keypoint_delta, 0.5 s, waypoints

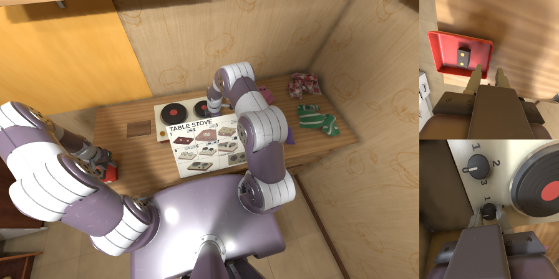R 24 756 520, 0 100 0, -23 0 97, 32. L -483 746 261, -1 100 1, 96 1 29, 34. Base. Camera 829, 0 88 48, 100 0 0

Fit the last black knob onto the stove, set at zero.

R500502501492500530507500468 L500501502500499500500499500 B500500500
